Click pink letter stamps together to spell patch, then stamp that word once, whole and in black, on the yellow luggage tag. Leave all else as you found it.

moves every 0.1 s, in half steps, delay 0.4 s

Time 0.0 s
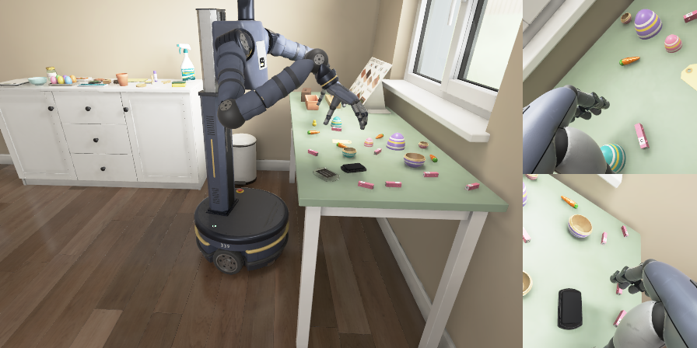C526 R570576502500600500596500471096t515488623i521606624m504606625r487607622l472604602e477566495 L583586613500600500404500529096t515512623i521394624m504394625r487393622l472396602e580547698

hold
B500500498
B500500493
B500500485
B500500478
R499500498 B500500471
B500500464
R498500500 L499500498 B500500457
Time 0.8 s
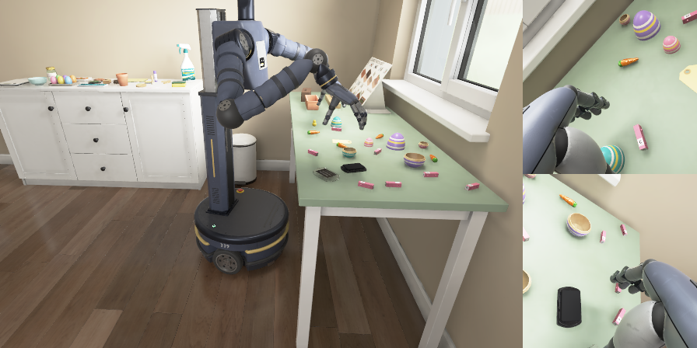C526 R568576500500600500595500470096t515488623i521606624m504606625r487607622l472604602e476566495 L583586612500600500405500530096t515512623i521394624m504394625r487393622l472396602e581547697

R498500500 B500500451
B500500445
B500500440
R498500500 B500500435
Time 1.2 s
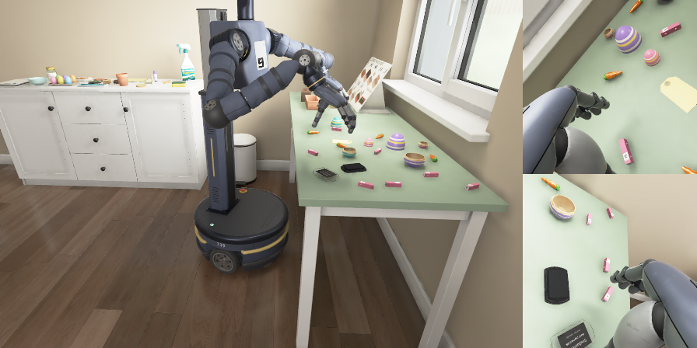C526 R556576492500600500592500461096t515488623i521606624m504606625r487607622l472604602e466566495 L581586601500600500408500539096t515512623i521394624m504394625r487393622l472396602e587547688

B500500431
B500500427
B500500423
B500500420
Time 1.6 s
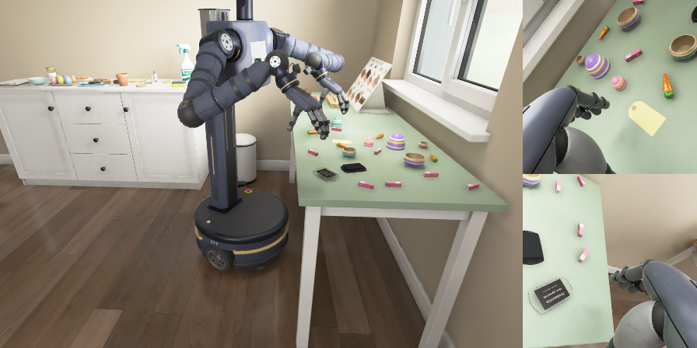C526 R533576480500600500584500446096t515488623i521606624m504606625r487607622l472604602e445566498 L576586583500600500416500554096t515512623i521394624m504394625r487393622l472396602e596547669

B500500418
B500500416
B500500415
B500500415
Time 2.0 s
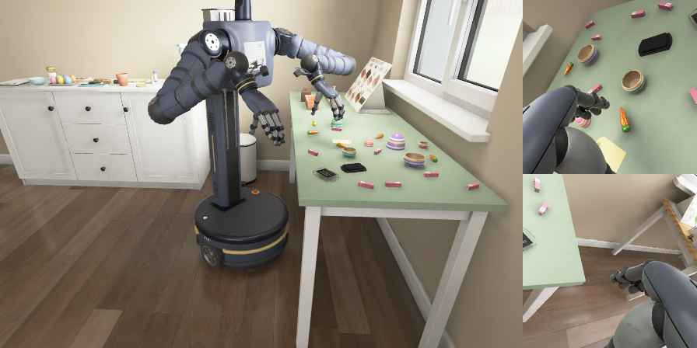C526 R499576470500600500570500429096t515488623i521606624m504606625r487607622l472604602e418566507 L565586561500600500430500571096t515512623i521394624m504394625r487393622l472396602e603547641

B500500415
L500500500 B500500415
B500500417
B500500419
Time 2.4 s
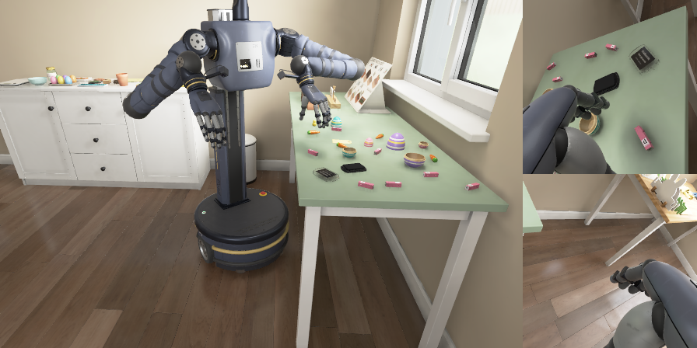C526 R460576468500600500550500413096t515488623i521606624m504606625r487607622l472604602e391566524 L546586540500600500450500587096t515512623i521394624m504394625r487393622l472396602e603547609

B500500422
B500500426
B500500430
B500500434
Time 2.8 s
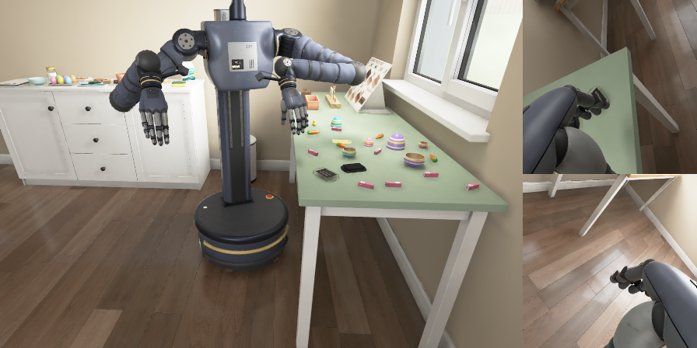C526 R422576477500600500527500404096t515488623i521606624m504606625r487607622l472604602e369566548 L523586525500600500473500596096t515512623i521394624m504394625r487393622l472396602e595547576

B500500439
B500500444
B500500450
B500500456
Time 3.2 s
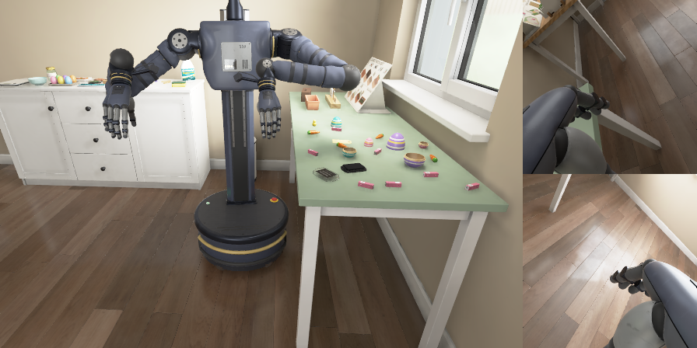C526 R391576491500600500505500400096t515488623i521606624m504606625r487607622l472604602e355566573 L501586516500600500495500600096t515512623i521394624m504394625r487393622l472396602e582547550

B500500463
R502498499 L502500500 B500500470
B500500477
B500500484
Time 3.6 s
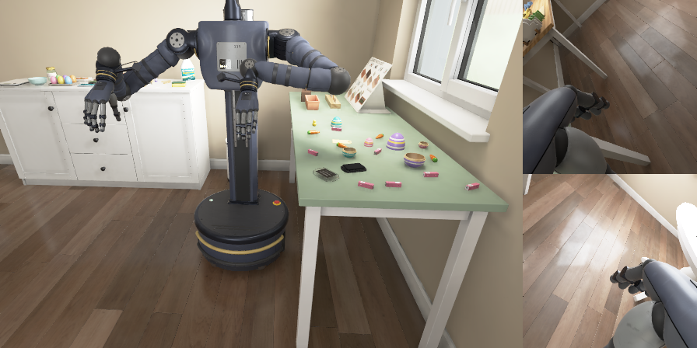C526 R371576506500600500489500401096t515488623i521606624m504606625r487607622l472604602e348566594 L483586513500600500511500599096t515512623i521394624m504394625r487393622l472396602e568547533

R502500499 L502500500 B500500491
B502500497
B507500500
L500500498 B516500500
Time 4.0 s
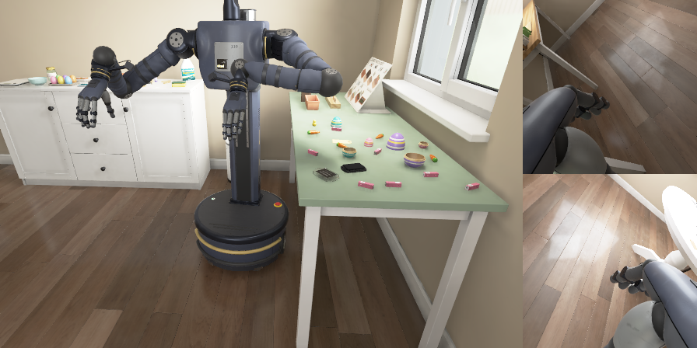C526 R362576515500600500481500402096t515488623i521606624m504606625r487607622l472604602e346566606 L474586513500600500519500598096t515512623i521394624m504394625r487393622l472396602e559547524

B526500500
B535500500
R499504496 B542500501
B549500500
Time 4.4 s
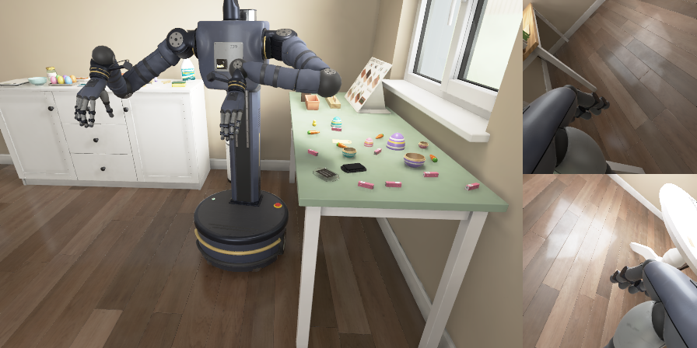C526 R360575515500600500480499402096t515488623i521606624m504606625r487607622l472604602e346566607 L472586511500600500520500598096t515512623i521394624m504394625r487393622l472396602e557547522

B556500500
L500500498 B561500500
B565500500
B568500500
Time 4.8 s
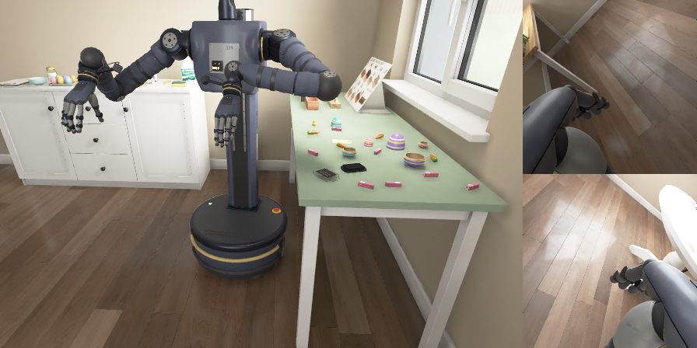C526 R357576499500600500480500402096t515488623i521606624m504606625r487607622l472604602e343566593 L469586495500600500520500598096t515512623i521394624m504394625r487393622l472396602e554547508

B570500500
B571500500
B570500499
B567500499
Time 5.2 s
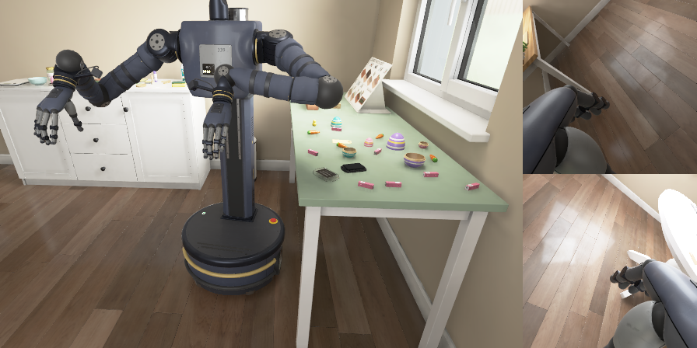C526 R352576473500600500480500402096t515488623i521606624m504606625r487607622l472604602e338566568 L464586469500600500520500598096t515512623i521394624m504394625r487393622l472396602e549547483

B564500500
B560500500
B554500500
B547500500
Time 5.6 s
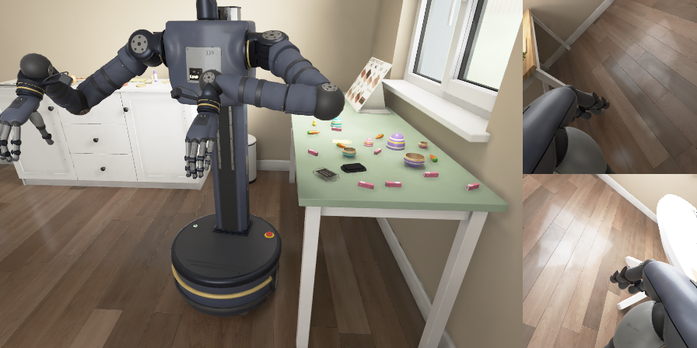C526 R346576447500600500479500402096t515488623i521606624m504606625r487607622l472604602e331566538 L458586443500600500520500598096t515512623i521394624m504394625r487393622l472396602e543547453

B540500500
B532500500
B524500500
B515500500
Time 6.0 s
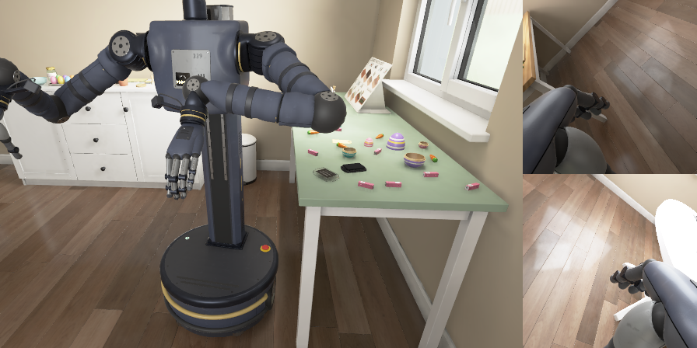C526 R340576418500600500479500402096t515488623i521606624m504606625r487607622l472604602e326566513 L452586415500600500521500598096t515512623i521394624m504394625r487393622l472396602e538547428

hold
B501500505
L501498504 B501500513
B502500523
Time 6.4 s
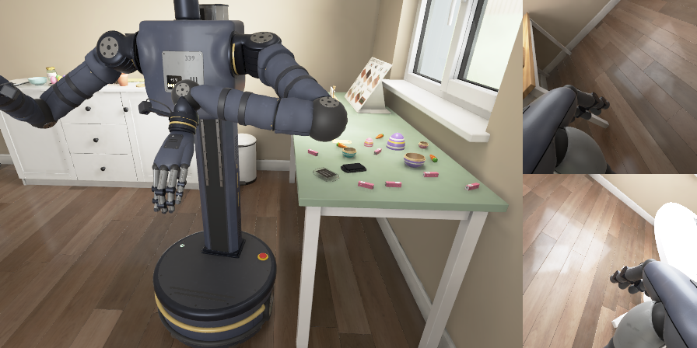C526 R338576407500600500479500402096t515488623i521606624m504606625r487607622l472604602e323566499 L450586403500600500521500598096t515512623i521394624m504394625r487393622l472396602e535547414

B503500531
R503500497 L502502499 B505500540
B506500547
B507500554
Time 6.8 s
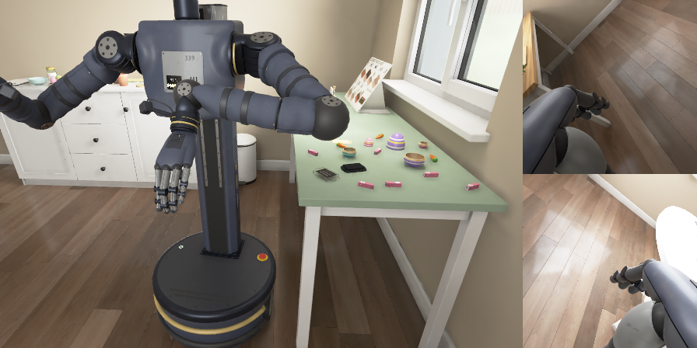C526 R340576403500600500482500402096t515488623i521606624m504606625r487607622l472604602e323566495 L452586402500600500518500598096t515512623i521394624m504394625r487393622l472396602e536547413

L502500500 B507500561
R502500499 B508500567
B509501572
B509501576
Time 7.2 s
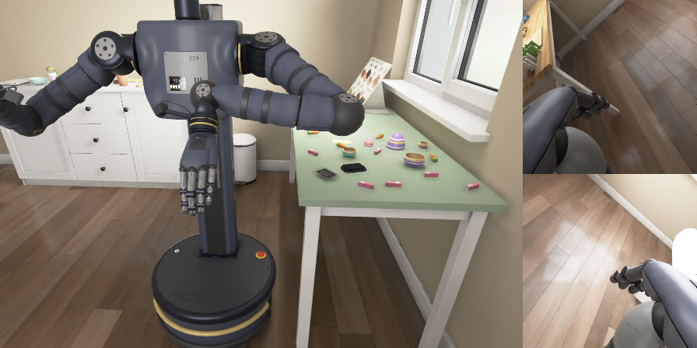C526 R354576388500600500494500400096t515488623i521606624m504606625r487607622l472604602e326566479 L466586401500600500506500600096t515512623i521394624m504394625r487393622l472396602e546547422

B510501579
B510501581
L502500500 B510501582
B510501583
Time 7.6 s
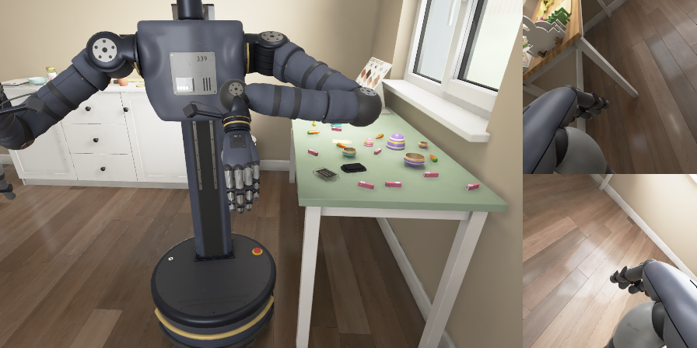C526 R382576367500600500515500401096t515488623i521606624m504606625r487607622l472604602e334566451 L488586403500600500485500599096t515512623i521394624m504394625r487393622l472396602e562547439

B510501582
B510501581
B510501578
B509501574
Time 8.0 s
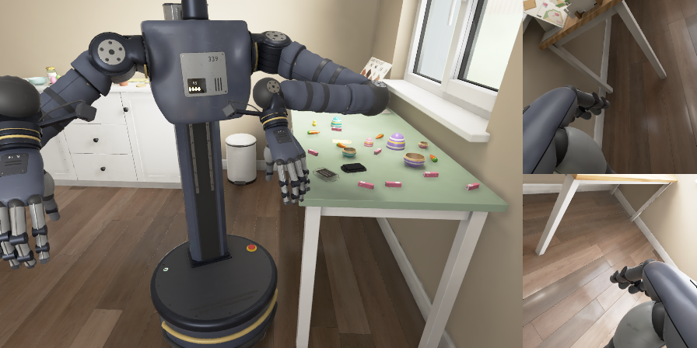C526 R419576350500600500538500408096t515488623i521606624m504606625r487607622l472604602e352566421 L513586411500600500462500592096t515512623i521394624m504394625r487393622l472396602e576547464

B509501570
B508501565
L498498500 B507501559
B506500551
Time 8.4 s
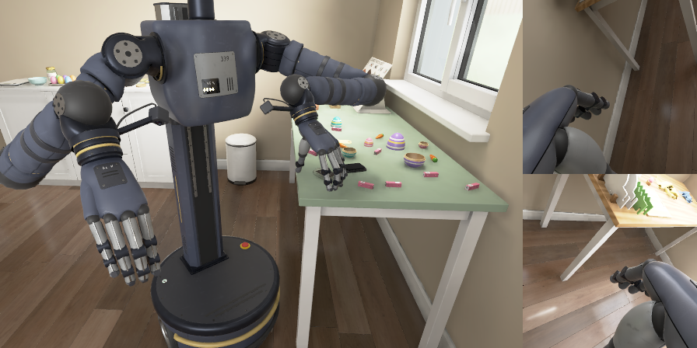C526 R458576343500600500559500419096t515488623i521606624m504606625r487607622l472604602e377566396 L535586424500600500441500581096t515512623i521394624m504394625r487393622l472396602e584547491

B506500544
R498500500 B505500537
R498500500 B503500529
B502500520
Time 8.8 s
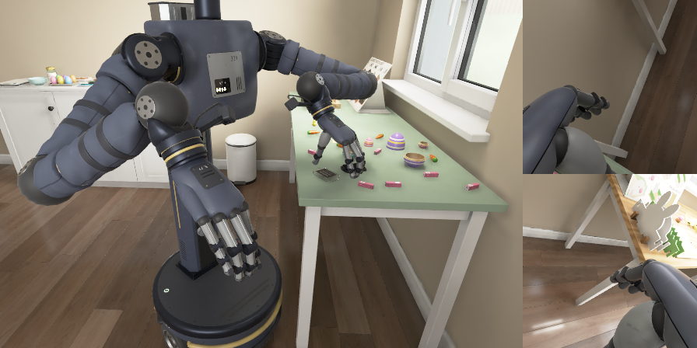C526 R486576344500600500572500431096t515488623i521606624m504606625r487607622l472604602e401566380 L549586437500600500428500569096t515512623i521394624m504394625r487393622l472396602e585547515

R496498499 L498500500 B501500511
R496500499 L499500498
hold
hold
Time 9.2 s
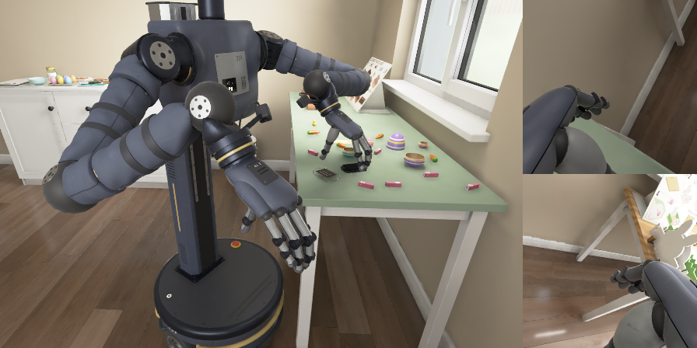C526 R505576347500600500579500439096t515488623i521606624m504606625r487607622l472604602e416566373 L556586447500600500421500561096t515512623i521394624m504394625r487393622l472396602e583547528

hold
hold
Li499500500m500505500r500501500
Li497500500m500529496r500518501l500506503
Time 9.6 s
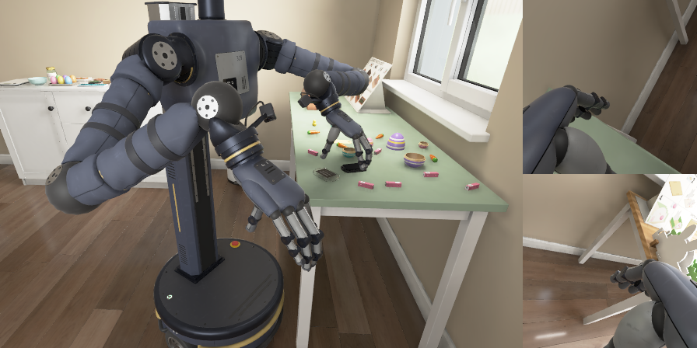C526 R507576348500600500581500441096t515488623i521606624m504606625r487607622l472604602e418566372 L557586448500600500419500559096t515512623i521394624m504394625r487393622l472396602e583547530

Li496500500m501554477r501548490l503533506
Li495500500m502554460r502563461l507560489
Lm502533455r502546449l507558461
Lm501512470r501520458l502532454
Lm500501488r501503482l501507468
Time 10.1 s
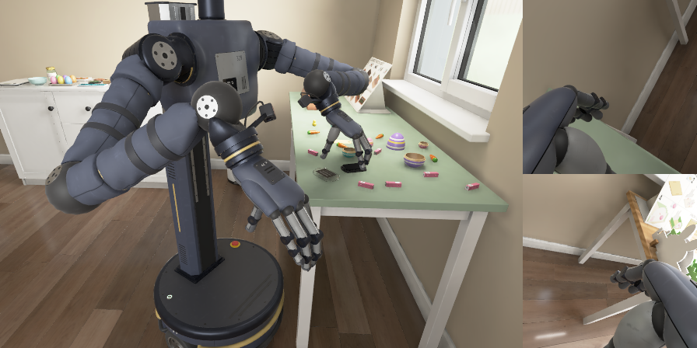C526 R507576348500600500581500441096t515488623i521606624m504606625r487607622l472604602e418566372 L557586448500600500419500559094t515512623i519394624m504411624r488403623l472399604e583547530

Lm500501496l500499491
Lr501500498l501500498
Lr500500496l501500497
hold
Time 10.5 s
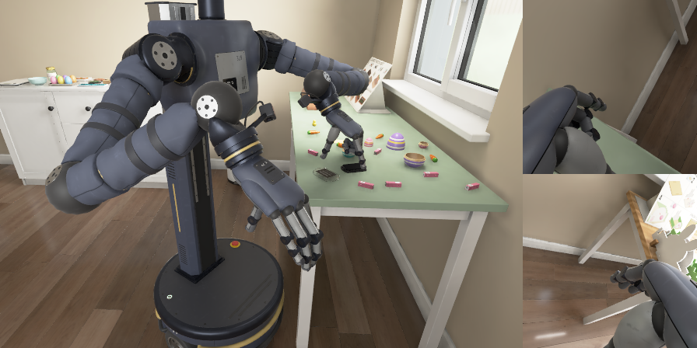C526 R507576348500600500581500441096t515488623i521606624m504606625r487607622l472604602e418566372 L557586448500600500419500559072t515512623i515395624m506456577r489460572l478462567e583547530

Ll500500498
hold
L501502502t500495502i500510502
L511506507t500488502i500517502
L521512515500498500500t500489501i500516501
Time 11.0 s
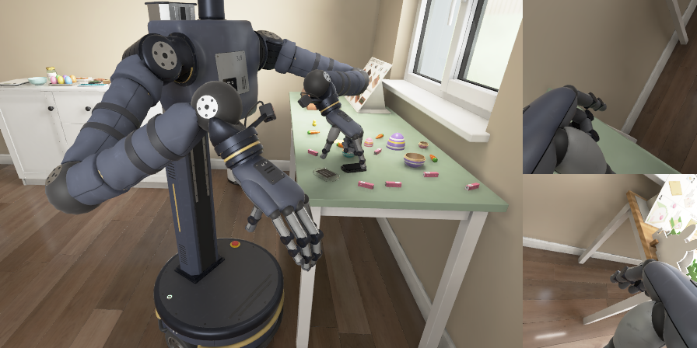C526 R507576348500600500581500441096t515488623i521606624m504606625r487607622l472604602e418566372 L557586448500600500419500559071t515512623i515395624m506457575r490460567l479461560e583547530

L537520525500496500500t500488500i500511500
L549528536500494500500t500491500i500504500
L562536543500492500500t500496500i500505500
L567538547500492500500t500484500i501518499m500500497r500499498l501499498
